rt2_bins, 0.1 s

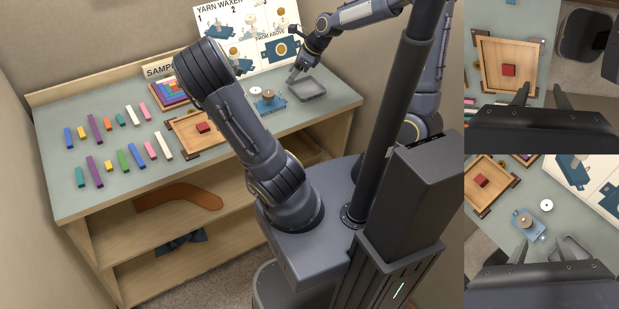R 501 -74 972, 30 37 -88, 78 -62 0, 56. L 382 245 977, 1 0 -100, -99 -12 -1, 48. Camera -449 482 1742, 65 -22 -73, -37 -93 -5

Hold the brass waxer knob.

0 128 128 128 128 128 128 124 115 142 126 127 128 127 143
